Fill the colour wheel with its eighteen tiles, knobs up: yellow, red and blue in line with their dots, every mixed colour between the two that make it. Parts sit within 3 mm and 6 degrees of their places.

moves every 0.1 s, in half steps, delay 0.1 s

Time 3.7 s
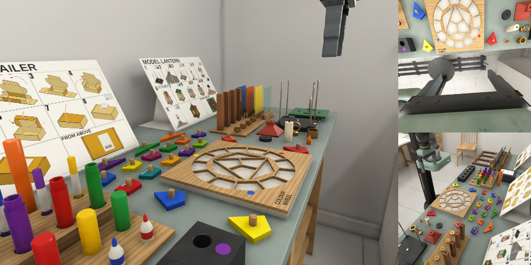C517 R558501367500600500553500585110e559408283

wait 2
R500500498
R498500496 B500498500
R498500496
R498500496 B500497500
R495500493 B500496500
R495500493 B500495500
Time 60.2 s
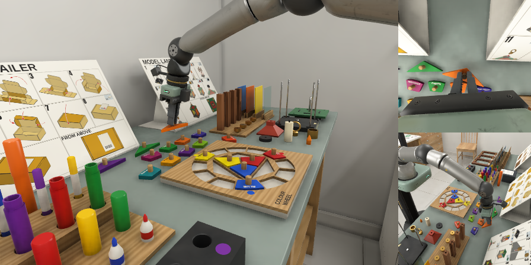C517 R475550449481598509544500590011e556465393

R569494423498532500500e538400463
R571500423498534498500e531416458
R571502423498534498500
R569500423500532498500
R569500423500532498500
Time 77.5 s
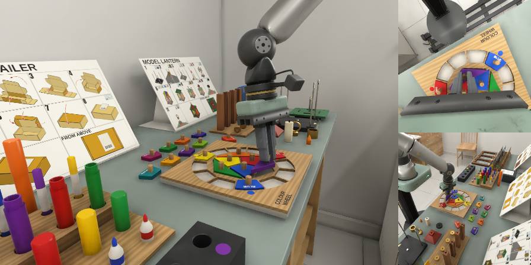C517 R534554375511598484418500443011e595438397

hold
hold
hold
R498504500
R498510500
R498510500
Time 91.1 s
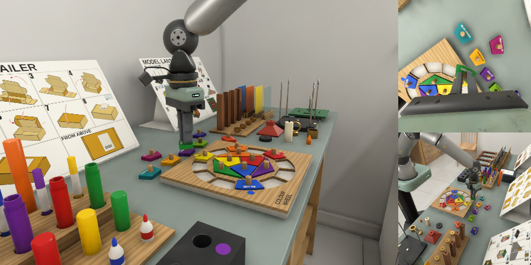C517 R490548391500600500445500583011e564438381

R539512425498452500500
R530522436498460498500
R519528461500478498500
R508528483500492500500
R501518496
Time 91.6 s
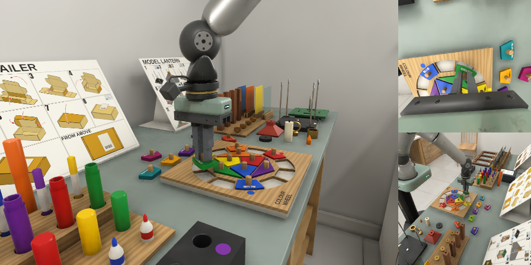C517 R499553373500600500417500556011e566434378

R500508500
R500502500500500500500
hold
hold
R500504500
R500508500
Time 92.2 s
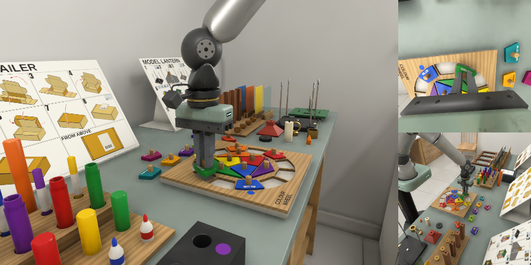C517 R499555372500600500416500555011e565435379

R500510500
R500510500
R500510500
R500510500
hold
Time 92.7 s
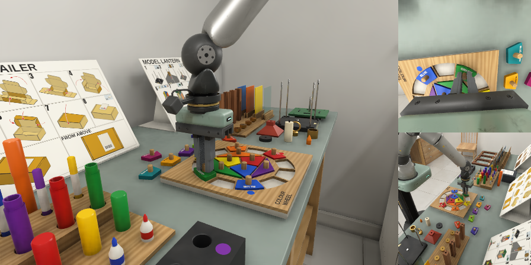C517 R499558372500600500416500555011e564436379

R500502500
hold
hold
R500500502500498500517
hold
R500500500500500500500
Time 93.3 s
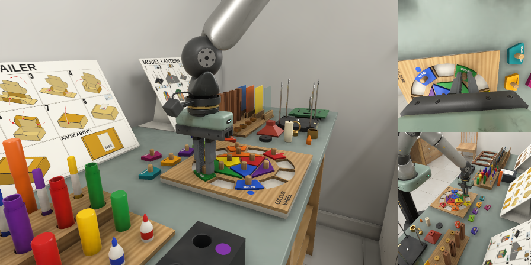C517 R499559372500600500416500554027e564437379

hold
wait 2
R499482504
R496468515
R487470544500496500500
R481480571500494500500
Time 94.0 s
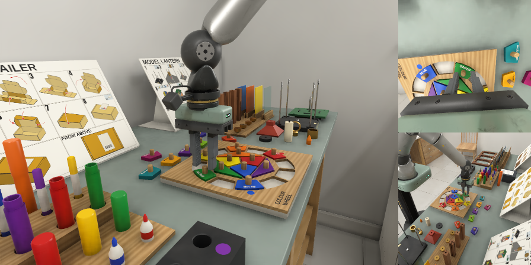C517 R499555374500600500416500554028e565435379

R477492588500494500500
R476498594500492500500
R474500596500492500500
R476500594500494500500e501548538
R479504585500494500500
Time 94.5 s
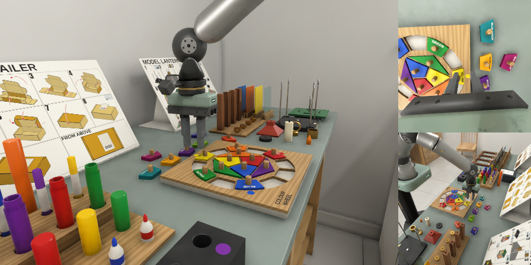C517 R492552397500600500412500548028e567443389

R481510575500494500500
R484514552
R492516529502498502500
R496512513
hold
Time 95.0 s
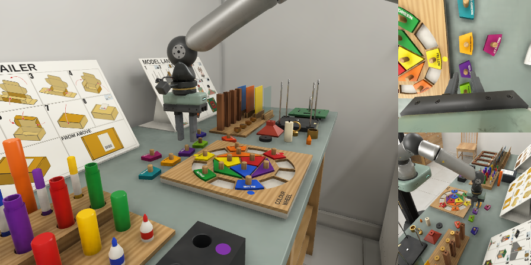C517 R488555415500600499410500544028e565454395

R500502500
hold
hold
hold
R498510500
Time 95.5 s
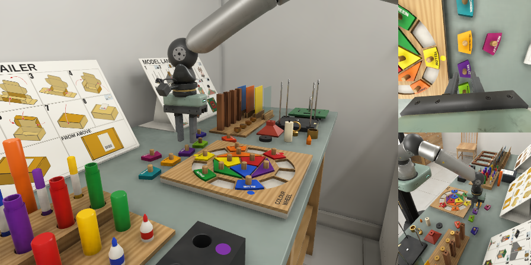C517 R488556415500600500410500544028e565455395

R498522500
R498526500
R500522500
R500514500
hold
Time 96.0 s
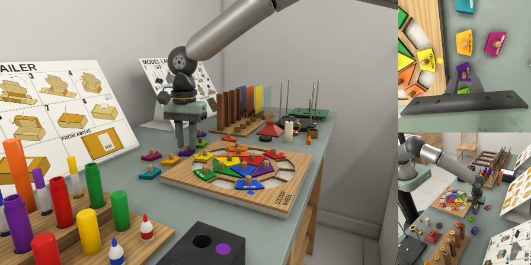C517 R487561415500600500410500544028e564458396

R500502500
R500502500500500500472
hold
hold
hold
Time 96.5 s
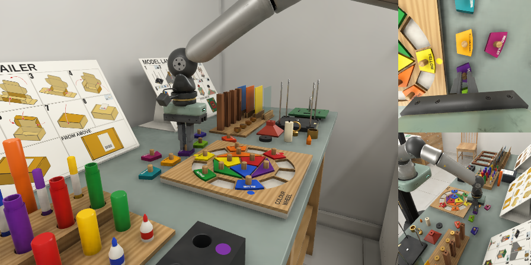C517 R487562415500600500410500544011e564458396

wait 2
R502478500
R502458500500502500500
R509450493500516500500
R518452484500534498500
R533462472500558498500
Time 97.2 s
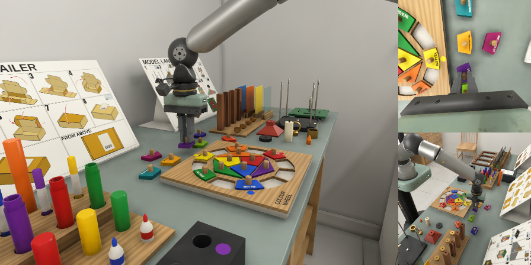C517 R488554414499600500413500549011e566453394

R544476462500578500500e525440471
R551488457500588500500
R553494457498592500500
R551498457498592500500
R551500457498592498500
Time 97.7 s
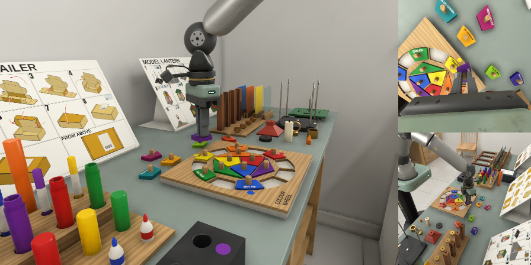C517 R500548404500600500469499595011e571436385

R553500457500592498500
R553500455500592500500
R551498455500592500500
R551500457500592498500
R553500457498594498500
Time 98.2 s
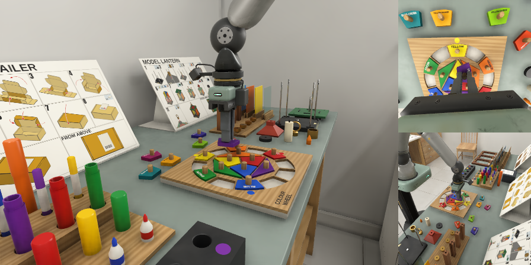C517 R515548392500600500555500584011e573423370

R553500457498594500500e511470456
R551500457500592500500e511472456
R551500457500592498500
R553502457500592498500
R551504457500590500500
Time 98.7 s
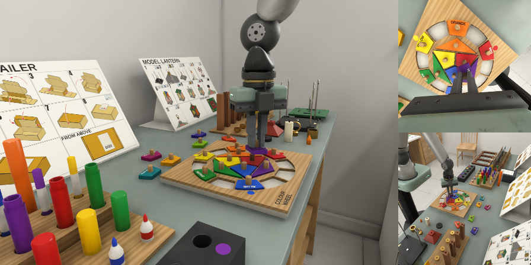C517 R530548380500600500600500508011e575415357

R546512462500582500500
R536520469500566500500
R524526479500542500500
R513528490500520500500
R504520498500508500500
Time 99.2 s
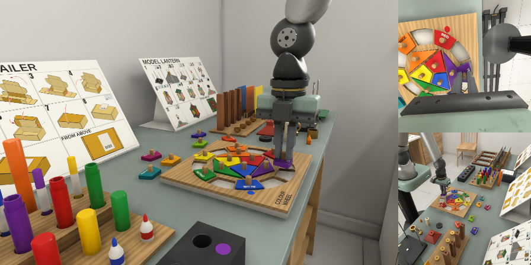C517 R541552371500600500582500443011e574413349

hold
hold
R500500500
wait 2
R500504498
R500510498
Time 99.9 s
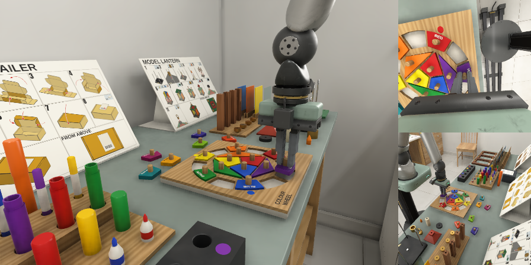C517 R542555370500600500580500440011e572414350

R500510498
R500508500
R500510500
R500512500
hold
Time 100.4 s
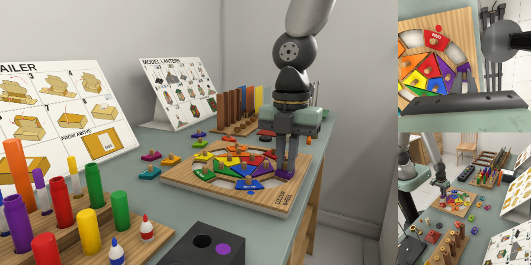C517 R541558370500600500580500440011e570415351

hold
R500500500
hold
R500500500500500500517
hold
hold
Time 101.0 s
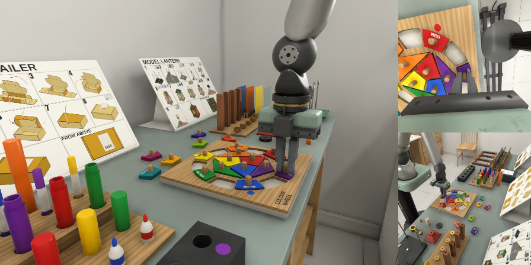C517 R541559370500600500580500440015e569416351

hold
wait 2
R494482503500498500500
R485468508500494500500
R462470519500482500500
R435480530500472500500
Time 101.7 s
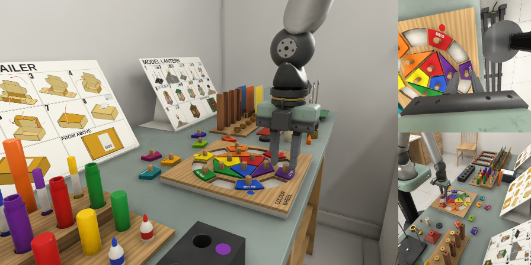C517 R540555371500600500582500442028e572414350

R424492536500468500500
R424498536500466500500e474526532
R422500536500464500500e472530534
R422500536500464500500e470532532
R422500536500466500500
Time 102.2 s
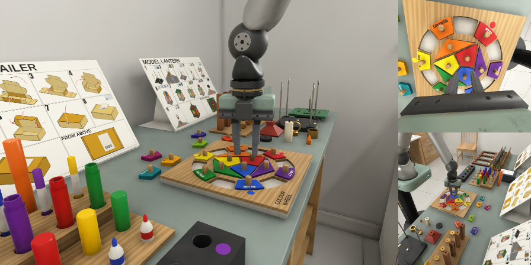C517 R520552380500600500595500470028e566420356

R424500538500466502500
R424500538500466502500
R422500536500466500500
R422502536500464500500
R424502536500464502500
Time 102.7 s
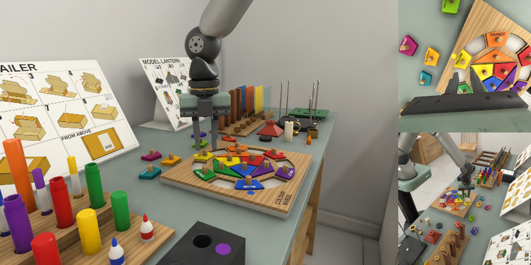C517 R498552390501600499600499503028e557430364

R428504535502468502500
R434508533502470500500
R450514522500478500500
R470516514500488502500
R487512506500494502500
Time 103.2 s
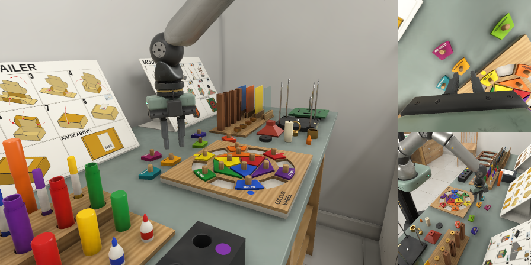C517 R479554399501600500595499533028e548444371

R496506501
hold
hold
hold
R502510500
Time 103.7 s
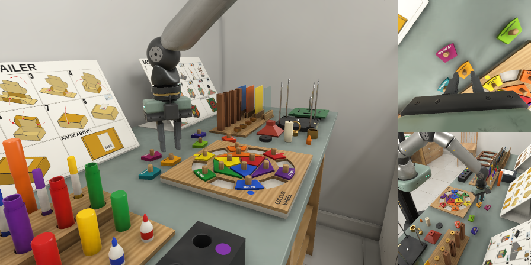C517 R478556400500600500594500535028e547446371

R502522498
R502526498
R500522500
R500514500
R500506500
